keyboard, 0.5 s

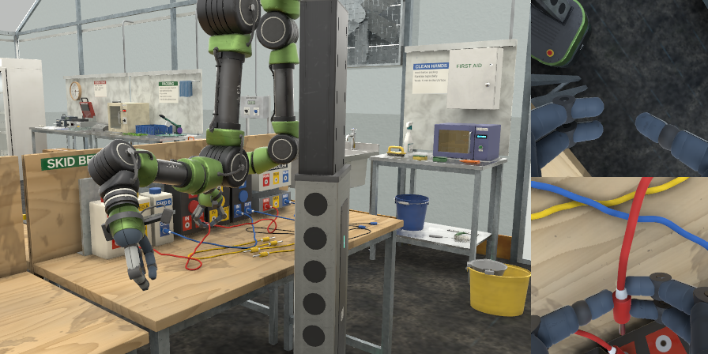R -213 481 1816, -11 99 8, -91 -7 -40, 7, tips 0 -12 128, 12 11 130, -12 14 130. L -218 343 884, 26 97 4, 14 0 -99, 27, tips 0 23 130, 12 -22 131, -12 -21 131. Base. Camera 546, 0 16 99, 100 0 0

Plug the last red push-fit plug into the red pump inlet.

R> a21 f17 w20 i6 q23 x7
